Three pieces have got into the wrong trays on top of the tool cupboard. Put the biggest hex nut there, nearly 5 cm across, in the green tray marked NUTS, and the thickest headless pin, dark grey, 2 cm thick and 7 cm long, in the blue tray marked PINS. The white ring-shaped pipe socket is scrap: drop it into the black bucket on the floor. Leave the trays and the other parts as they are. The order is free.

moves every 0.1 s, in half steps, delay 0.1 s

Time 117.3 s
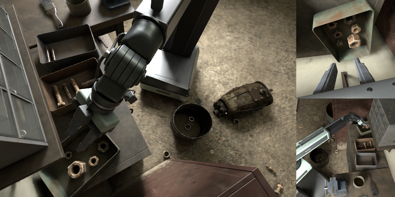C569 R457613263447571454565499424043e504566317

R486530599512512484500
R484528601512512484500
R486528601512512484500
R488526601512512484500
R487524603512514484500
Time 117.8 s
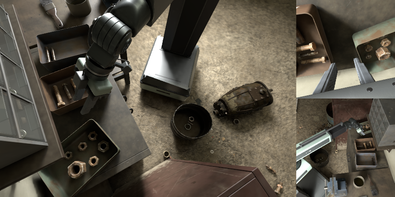C569 R453621291454582467556499417043e498566334

R488522599512514484500
R488520587510512486500
R491516574508510489500
R494510553507508491500
R495506535505506493500
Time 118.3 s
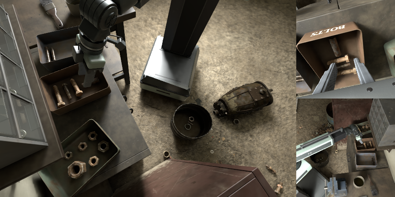C569 R450627318463591480545499411043e490566352

R496502517
hold
hold
hold
R500504500
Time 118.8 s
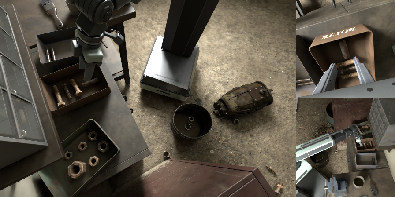C569 R450627321465592483544500410043e489566353

R500518500e500518500
R500534500e500534500
R500546500e498542498
R500554500e493544495
R500556500e493544495
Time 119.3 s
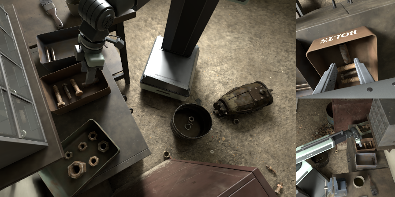C569 R450635321465592483544500410043e489575352

R500552500e498542498
R500542500e507542503
R500524500e507528503
hold
hold
